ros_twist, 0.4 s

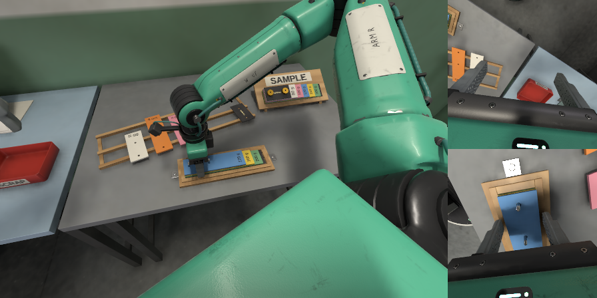R 439 -172 37, 0 0 -100, 93 -37 0, 64. L 462 152 319, 0 0 -100, 0 100 0, 110. Base. Camera 119 -43 512, 53 -36 -77, -56 -83 0

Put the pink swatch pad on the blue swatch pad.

right_twist: {linear: {x: 0.001, y: -0.001, z: 0.079}, angular: {x: 0.00, y: 0.00, z: 0.04}}
right_gripper: {position: 0.067}
left_twist: {linear: {x: 0.000, y: 0.000, z: 0.000}, angular: {x: 0.00, y: 0.00, z: 0.00}}
left_gripper: {position: 0.110}
cmd_vel: {linear: {x: 0.000, y: 0.000}, angular: {z: 0.000}}
